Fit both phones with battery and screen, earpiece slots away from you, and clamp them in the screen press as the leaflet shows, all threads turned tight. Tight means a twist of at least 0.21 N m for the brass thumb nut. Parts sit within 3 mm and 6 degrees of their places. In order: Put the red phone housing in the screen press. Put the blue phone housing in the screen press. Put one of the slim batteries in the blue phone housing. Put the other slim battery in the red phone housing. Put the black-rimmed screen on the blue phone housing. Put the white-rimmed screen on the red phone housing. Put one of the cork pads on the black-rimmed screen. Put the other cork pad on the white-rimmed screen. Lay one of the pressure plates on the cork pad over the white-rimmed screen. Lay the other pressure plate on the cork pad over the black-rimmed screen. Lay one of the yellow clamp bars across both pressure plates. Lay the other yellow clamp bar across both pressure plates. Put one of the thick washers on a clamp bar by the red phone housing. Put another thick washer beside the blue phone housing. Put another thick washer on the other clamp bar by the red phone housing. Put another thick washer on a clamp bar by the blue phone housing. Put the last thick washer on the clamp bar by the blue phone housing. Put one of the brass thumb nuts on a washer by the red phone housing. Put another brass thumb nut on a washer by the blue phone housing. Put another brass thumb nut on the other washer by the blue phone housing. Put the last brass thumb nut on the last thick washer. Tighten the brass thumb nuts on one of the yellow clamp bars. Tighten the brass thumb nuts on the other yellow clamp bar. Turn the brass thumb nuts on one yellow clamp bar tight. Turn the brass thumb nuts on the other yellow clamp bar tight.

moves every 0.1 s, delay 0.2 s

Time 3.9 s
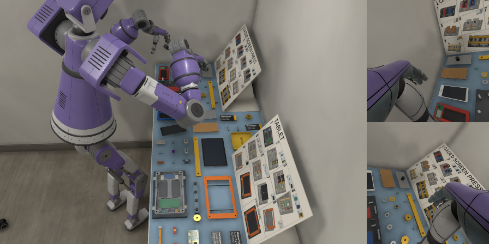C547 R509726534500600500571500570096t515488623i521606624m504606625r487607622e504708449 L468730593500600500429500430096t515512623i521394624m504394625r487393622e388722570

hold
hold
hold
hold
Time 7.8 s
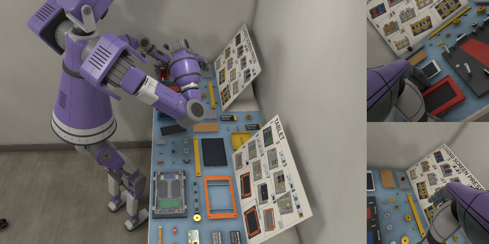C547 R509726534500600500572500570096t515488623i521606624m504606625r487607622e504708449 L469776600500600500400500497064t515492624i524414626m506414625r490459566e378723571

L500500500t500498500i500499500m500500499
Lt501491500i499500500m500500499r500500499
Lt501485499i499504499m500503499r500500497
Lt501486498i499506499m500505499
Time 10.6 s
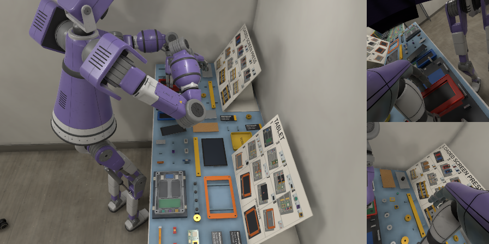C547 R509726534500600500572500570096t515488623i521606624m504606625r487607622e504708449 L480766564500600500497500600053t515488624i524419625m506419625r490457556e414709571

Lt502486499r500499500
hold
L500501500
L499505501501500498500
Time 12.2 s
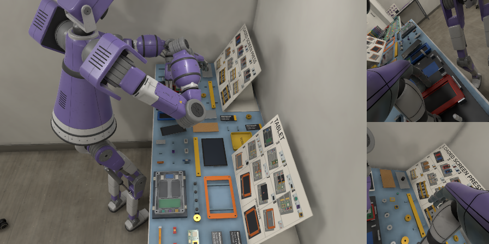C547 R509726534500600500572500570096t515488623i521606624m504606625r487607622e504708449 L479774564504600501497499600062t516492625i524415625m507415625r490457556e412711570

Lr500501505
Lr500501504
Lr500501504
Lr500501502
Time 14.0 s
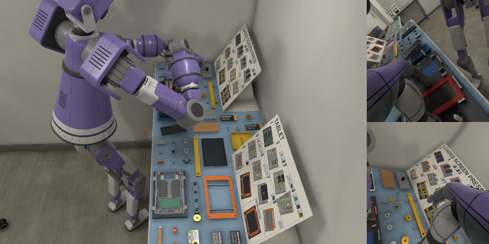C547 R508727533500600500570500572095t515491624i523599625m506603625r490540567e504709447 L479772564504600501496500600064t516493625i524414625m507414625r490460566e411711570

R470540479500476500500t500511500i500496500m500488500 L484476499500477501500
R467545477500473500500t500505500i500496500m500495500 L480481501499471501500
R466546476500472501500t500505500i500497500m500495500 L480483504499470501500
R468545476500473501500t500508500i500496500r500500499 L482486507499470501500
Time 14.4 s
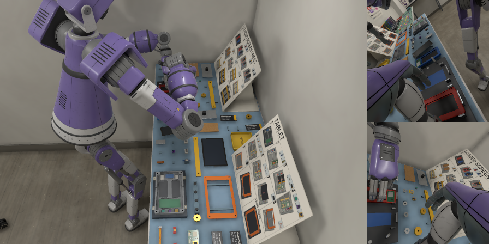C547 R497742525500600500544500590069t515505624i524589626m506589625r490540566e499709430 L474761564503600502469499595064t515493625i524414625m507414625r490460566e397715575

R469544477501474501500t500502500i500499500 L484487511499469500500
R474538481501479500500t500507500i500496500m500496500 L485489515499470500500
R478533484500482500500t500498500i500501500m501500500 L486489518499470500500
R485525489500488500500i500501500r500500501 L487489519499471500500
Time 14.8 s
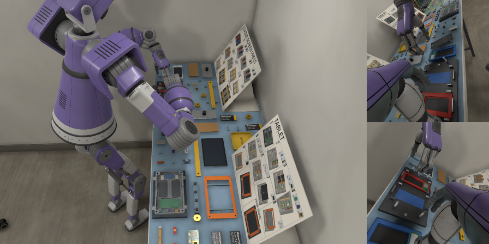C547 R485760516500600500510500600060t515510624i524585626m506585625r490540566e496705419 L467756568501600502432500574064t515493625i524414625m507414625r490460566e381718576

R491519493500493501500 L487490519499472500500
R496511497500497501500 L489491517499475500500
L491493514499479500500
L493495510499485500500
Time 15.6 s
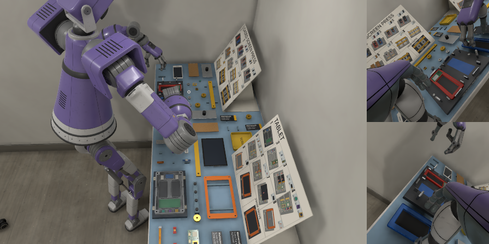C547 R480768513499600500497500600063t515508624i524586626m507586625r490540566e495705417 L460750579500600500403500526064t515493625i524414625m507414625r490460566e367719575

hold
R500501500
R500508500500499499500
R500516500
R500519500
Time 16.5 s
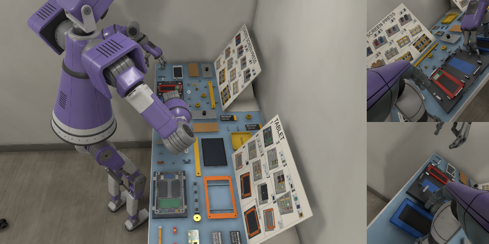C547 R480775513500600500496500600063t515508624i524586626m507586625r490540566e493708418 L460750579500600500403500526064t515493625i524414625m507414625r490460566e367719575

R501500500t500505500i500495500
Rt500505500i500496500m500495500
Rt500501500i500500499m500499500
Rt500505500i500498500m499498500r500500499
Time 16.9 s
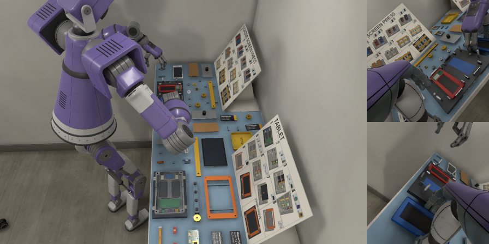C547 R480775513500600500496500600056t515511624i524582626m507582625r490540566e493708418 L460750579500600500403500526064t515493625i524414625m507414625r490460566e367719575

Rt500511499i499496500m499496499r500500497
Rt501514499i499494500m500494499
Rr500500497
R500498500t501513498i500492499m500492498r500500497
R500489500
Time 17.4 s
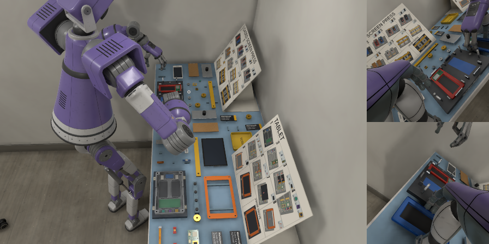C547 R480775513500600500496500600054t515513624i523582625m507582625r490540563e493708418 L460750579500600500403500526064t515493625i524414625m507414625r490460566e367719575

R500477502r500500497
R500465513t500514499i499494500m500493499r500501497
R500461527
R500473546r500501497
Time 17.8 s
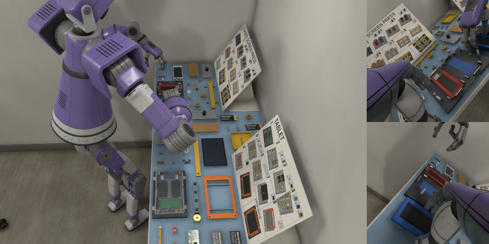C547 R480767515500600500496500600053t515512624i524581625m506581625r490540560e495706418 L460750579500600500403500526064t515493625i524414625m507414625r490460566e367719575

R499488559
R498505557499499500500e499525557
R499514545r500501499
R500520526
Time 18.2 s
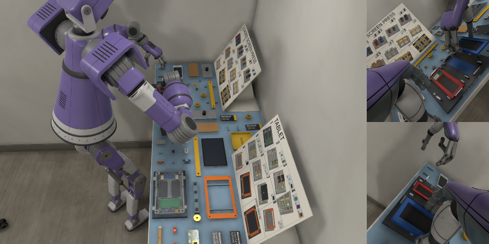C547 R480761536500600500496500600053t515513624i523581626m507581625r490541557e496715438 L460750579500600500403500526064t515493625i524414625m507414625r490460566e367719575

R500519511
R500513503
R500505501
R500501500
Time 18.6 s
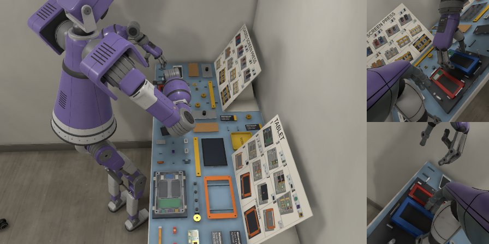C547 R480768543500600499495501600053t515513624i523581626m507581625r490542556e494719446 L460750579500600500403500526064t515493625i524414625m507414625r490460566e367719575

hold
R500501499
R500505499
R499510499501501499500
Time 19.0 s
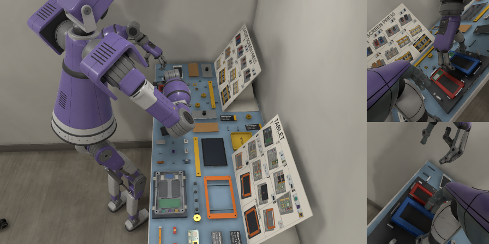C547 R480768543500600500495500600053t515513624i523581626m507581625r490542556e494719445 L460750579500600500403500526064t515493625i524414625m507414625r490460566e367719575

R499513500
R499512500t500510499i500495499m500495499r500501500
R501507500t500503500i500498500m500498500
Rt500499500i500501500m500501500r500499500
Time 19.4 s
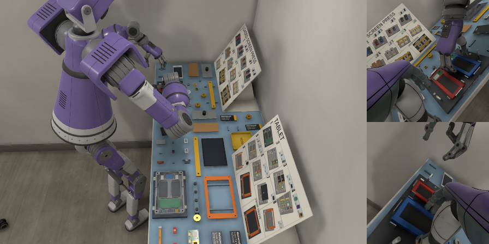C547 R480773543501600500496500600053t515513624i523581625m507581625r490542556e492720445 L460750579500600500403500526064t515493625i524414625m507414625r490460566e367719575

Rt500499500i500502500r500499500
Rt500499500i500502500m500502500
Rt500498500i500503500m500502500
Rt500497500i500503500m500504500
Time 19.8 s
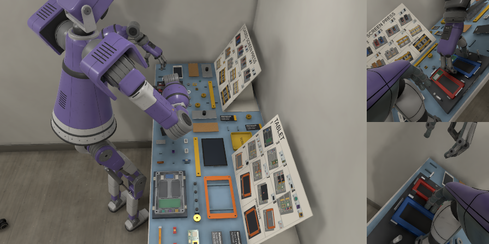C547 R480774543501600500496500600057t515511625i524583625m507583625r490542556e492720445 L460750579500600500403500526064t515493625i524414625m507414625r490460566e367719575

Rt500497500m500503500r500499502
Rr500499505
Rr500499507
hold
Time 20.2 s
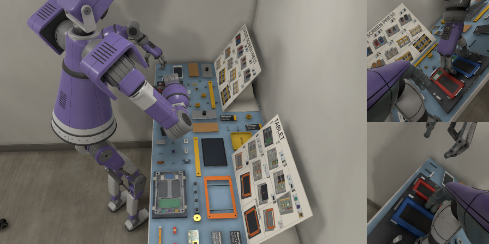C547 R480774543501600500496500600063t515508625i524586625m507586625r490541558e492720445 L460750579500600500403500526064t515493625i524414625m507414625r490460566e367719575

Rr500500505
hold
R500498500t500502500i500497500m500497500
R500485500t500508500i500495500m500495500
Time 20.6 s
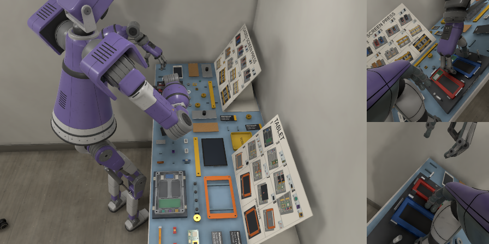C547 R480774543501600500496500600064t515508625i524586625m507586625r490541565e492720445 L460750579500600500403500526064t515493625i524414625m507414625r490460566e367719575

R505471500t500510500i500495500
R526470501t500504500i500495500m500495500
R549479502499501501500t500503500i500495500m500495500
R564490500t500500499i500499500m500499500
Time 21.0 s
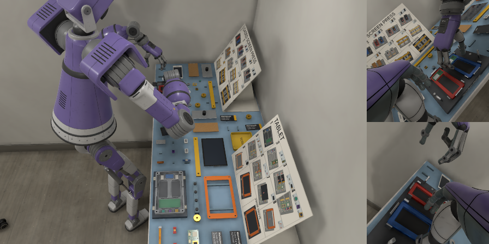C547 R484765543501600501496499600050t515516625i524580625m507581625r490541566e496717445 L459750579500600500403500526064t515493625i524414625m507414625r490460566e367719575

R569495496t501506499i500498500m500498499r500500499
R566499485t500499500i500499500m500499500r500499500
R562500474500501500500t500504500i500497500m500497500
R557501463500502500500t500499500i500499500m500499500
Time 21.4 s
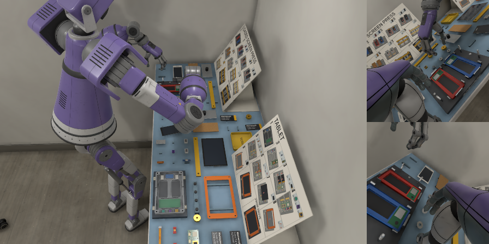C547 R510762541500600500497500600044t515518624i524577625m507578625r490541565e503708443 L460750579500600500403500526064t515493625i524414625m507414625r490460566e367719575

R553500456
R549501452500501500500
R547502452
R541506458500501500500
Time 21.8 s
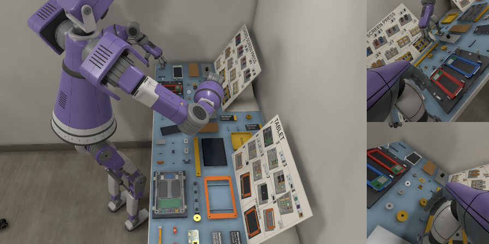C547 R532762524500600500499500600044t515518624i524576625m507577625r490540566e506701433 L460750579500600500403500526064t515493625i524414625m507414625r490460566e367719575

R533511466
R520517479
R510518490
R502513497
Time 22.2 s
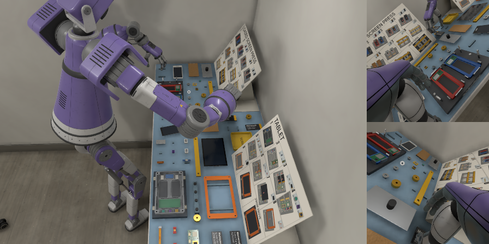C547 R546766510500600500500500600044t515517624i524576625m507577625r490540566e505699429 L460750579500600500403500526064t515493625i524414625m507414625r490460566e367719575

R500505500
hold
hold
R500508500
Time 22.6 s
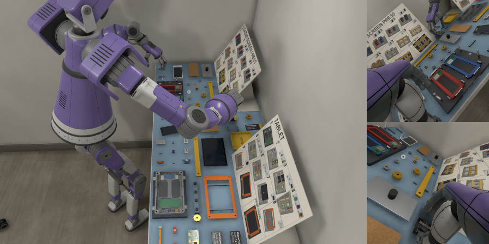C547 R546770509500600500499500600044t515517624i524576625m507577625r490540566e505701430 L460750579500600500403500526064t515493625i524414625m507414625r490460566e367719575

R499516500
R499519500
R499515500
R500508500
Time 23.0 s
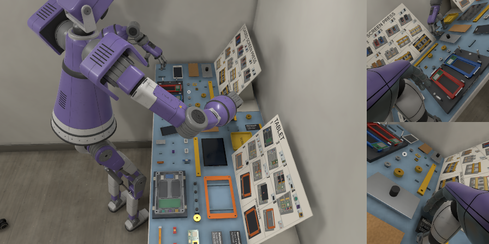C547 R546775509500600500499500600044t515517624i524576625m507577625r490540566e504703432 L460750579500600500403500526064t515493625i524414625m507414625r490460566e367719575

Rt500502500i500497500m500498500
Rt500508500i500495500m500492500
R501500500t500510500i500495500m500490500
Rt500503500i500495500m500496500
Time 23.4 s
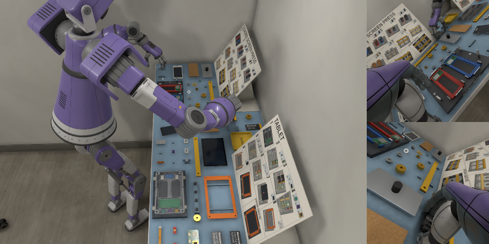C547 R546777509500600500500500600039t515520624i524574625m507574625r490540566e504704433 L460750579500600500403500526064t515493625i524414625m507414625r490460566e367719575

Rt500497500i500495500m500501500
Rt500502500i500499500m499498500
Rt501509499i500499499m499496499r500501499
Rt501514498i499497499m500494499r500500497
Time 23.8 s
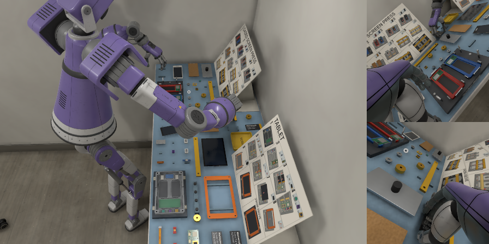C547 R546777509500600500500500600035t515521624i524570626m507571625r490540566e504704433 L460750579500600500403500526064t515493625i524414625m507414625r490460566e367719575

Rm500494498
R500499500i499494499m500493498r500500497
R500490500r500500497
R499478501
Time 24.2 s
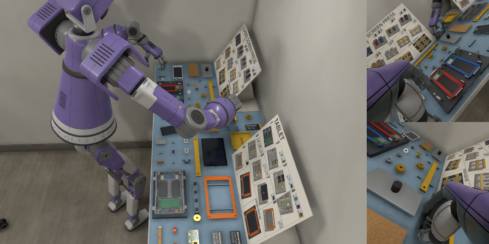C547 R546777509500600500500500600032t516524625i523571625m506570625r490540563e504704433 L460750579500600500403500526064t515493625i524414625m507414625r490460566e367719575

R491463504501500501500t500512497r500501497
R480458509501500502500e506479483
R462468516501500503500r500501497
R447486523501500504500
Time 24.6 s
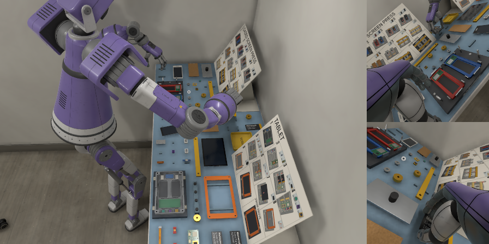C547 R542764511499600501500499600031t515524624i523570625m506570625r490541559e505698428 L460750579500600500403500526064t515493625i524414625m507414625r490460566e367719575

R438498527501500505500
R438498528502500504500r500501499
R438499527502499504500
R438500527502499504500
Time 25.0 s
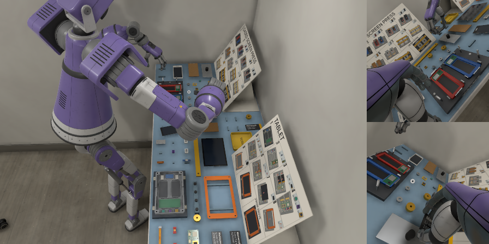C547 R519760521494600502500498600031t515524624i523570625m506570625r490542557e504699426 L460750579500600500403500526064t515493625i524414625m507414625r490460566e367719575

R437500528502500505500
R437500528502500505500
R438499527502499504500
R441500526502499504500
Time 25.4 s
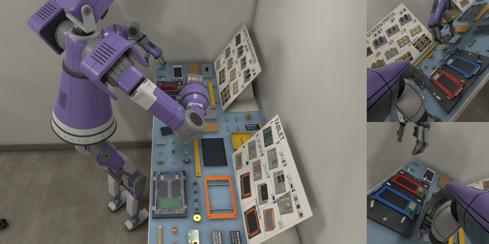C547 R494760532488599505500495600031t515524624i523570625m506570625r490542557e500708432 L460750579500600500403500526064t515493625i524414625m507414625r490460566e367719575

R447504523502500504500
R459509519
R473515511501500501500
R487516506
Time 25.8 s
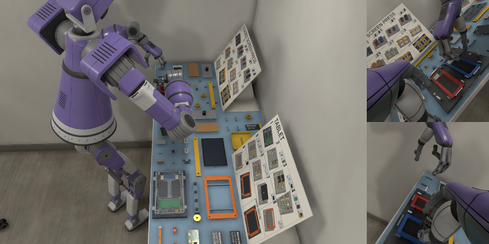C547 R472762542483598507500493600031t515524624i523570625m506570625r490542557e493719441 L460750579500600500403500526064t515493625i524414625m507414625r490460566e367719575

R496512501
hold
hold
hold
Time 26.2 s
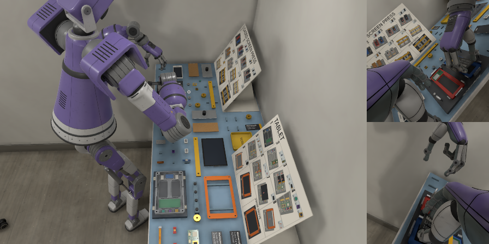C547 R469766543483598507500493600031t515524624i523570625m506570625r490542557e490721442 L460750579500600500403500526064t515493625i524414625m507414625r490460566e367719575

R501507499500499499500
R501513498499497498500
R500515498
R500510499
R501507499
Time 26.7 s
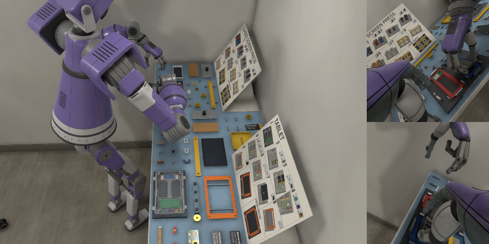C547 R469770543485599506497493600031t515524624i523570625m506570625r490542557e490722442 L460750579500600500403500526064t515493625i524414625m507414625r490460566e367719575

R502502498
R503500498
R502500498t500509498i500496499m500495498r500501499
R502500499t500503500i500499500m500498500r500501500
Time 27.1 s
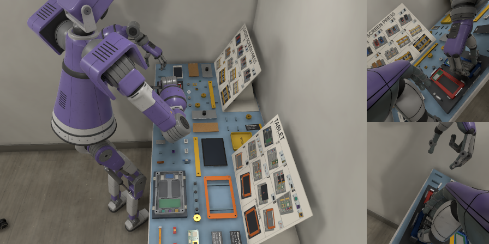C547 R469772542485599506497493600031t515524624i523570625m506570625r490542557e490721442 L460750579500600500403500526064t515493625i524414625m507414625r490460566e367719575

Rt500499500i500501500m500501500r500499500
Ri500501500m500501500r500499501
Rt500498500i500502500m500502500
Rt500497500i500502500m500502500
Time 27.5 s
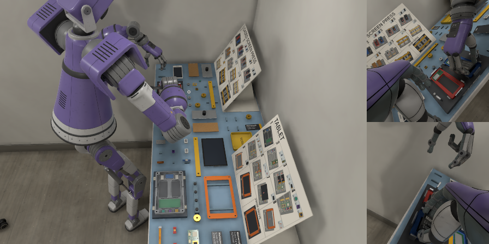C547 R470772542485599506497493600034t515523624i524572625m506572626r490542557e490721441 L459750579500600500403500526064t515493625i524414625m507414625r490460566e367719575

Rt499495500i499503500m500503500
Rt499494500
Rt499494500i500501500
Rt499493501
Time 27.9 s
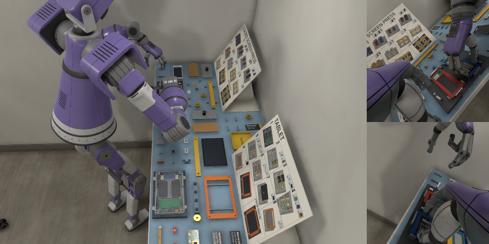C547 R470772542485599506497493600038t516522624i523575626m506575626r490542557e490721441 L460750579500600500403500526064t515493625i524414625m507414625r490460566e367719575

hold
Rr500500501
Rt500501500
hold
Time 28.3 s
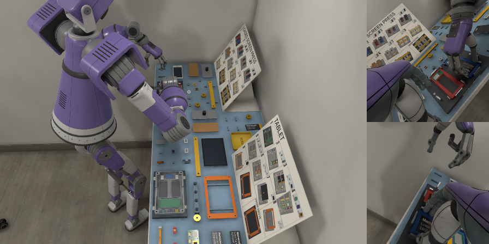C547 R470772542485599506497493600044t515516625i524575625m506575626r490542558e490721441 L460750579500600500403500526064t515493625i524414625m507414625r490460566e367719575

Rt500503500
R499498500t500503499
R499488500500500499500
R500475500499500498500
R500462501498500495500r500499503
R499455501497500493500r500499505
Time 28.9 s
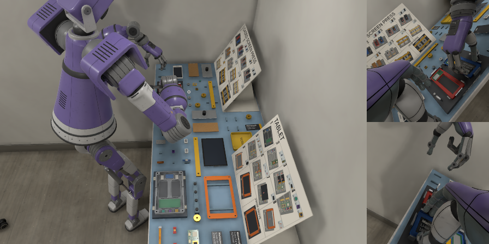C547 R470767542486599506497494600041t515519624i524575625m506575626r490542558e491720441 L460750579500600500403500526064t515493625i524414625m507414625r490460566e367719575

R498456501497500492500r500499505
R499463500497500493500r500499505
R499473500497500495500
R500480500498500496500
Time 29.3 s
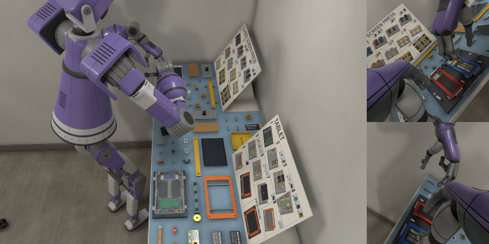C547 R470750542496600502496498600041t515519624i524575625m506575626r490541564e495718447 L460750579500600500403500526064t515493625i524414625m507414625r490460566e367719575

R500489500
hold
hold
hold
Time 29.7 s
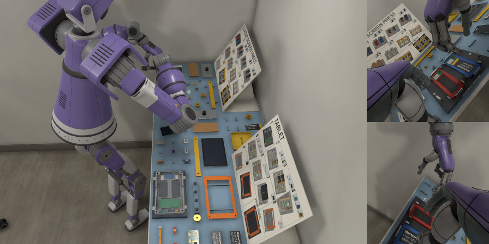C547 R470745542500600500497500600041t515519624i524575625m506575626r490540565e496717450 L460750579500600500403500526064t515493625i524414625m507414625r490460566e367719575

R499504500 L499505499
R498514499499500501500e499515502 L498515498499500501500e497506507
R498524499498500501500e498530503 L498525498498500502500e496514513
R499529499e497539504 L498529499e496521515
R501520501e497535504 L501520501501500499500e497519514
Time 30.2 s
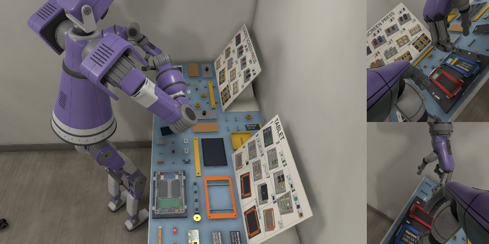C547 R469749541499600499496501600041t515519624i524575625m506575626r490540565e495723450 L459754578499600499403499526064t515493625i524414625m507414625r490460566e366722577

R501517501501500499500e498532504 L502515501501500498500e498517513
R501509502502500499500e499526506 L502507502501500498500e499512513
R502500502e499514505 L502499502e499503510
R501497501501500499500 L501497502501500499500
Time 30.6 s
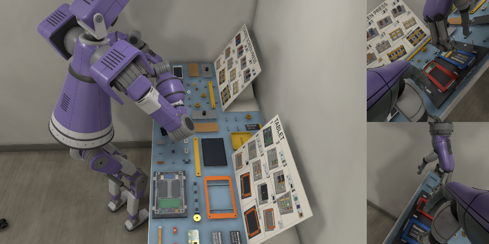C547 R469758541499600499497501600041t515519624i524575625m506575626r490540565e495736452 L459763578499600499403499526064t515493625i524414625m507414625r490460566e365729582

hold
hold
hold
Rt500499501i500501500m500500499
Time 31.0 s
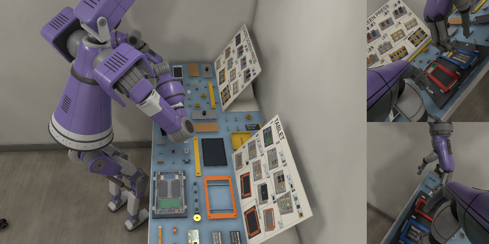C547 R470757542500600501496499600041t515519624i524575625m506575626r490540565e494737452 L459762579500600500403500526064t515493625i524414625m507414625r490460566e365728583

Rt500494501i499507501m499492495
Rt500484502i496518502m498478482
Rt500475500i495525499m499470463
Rt500476498i494521497m501478458
Rt500485497i495512497m501492474
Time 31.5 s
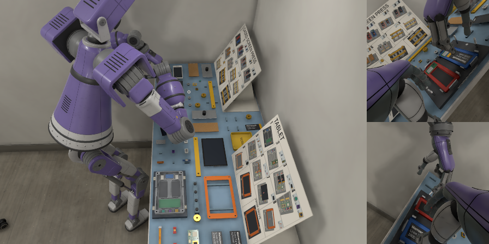C547 R470757542500600500496500600051t515508626i521589628m505558613r490540565e494737452 L459762579500600500403500526064t515493625i524414625m507414625r490460566e365728583

Ri497505498m501498489
Rm500500495
Rm500500495
hold
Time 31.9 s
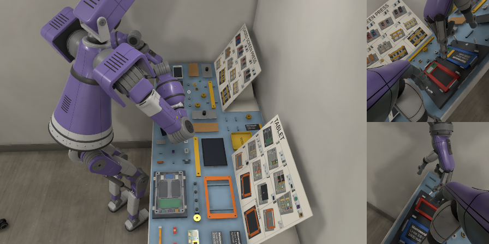C547 R470757542500600500496500600069t515489623i516603625m506543578r490540565e494737452 L459762579500600500403500526064t515493625i524414625m507414625r490460566e365728583

hold
hold
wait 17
R514500492500500499500t500509501i499496500 L507492510
R530501482500501498500t500514501i499490500 L513483521
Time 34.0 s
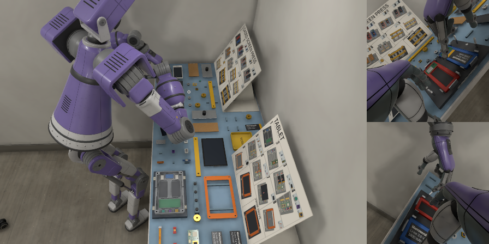C547 R470757542500600500496500600069t515488623i515602625m506543574r490540565e494737452 L459762579500600500403500526064t515493625i524414625m507414625r490460566e365728583

R546501473500501498500t501514499i500490500 L518476528500500501500
R554501468500501498500t500511494i500494498 L518476528
R560501465501501497500t500512487i500493490 L515479525
R561501464501501496500t501511485i501489483 L510486518
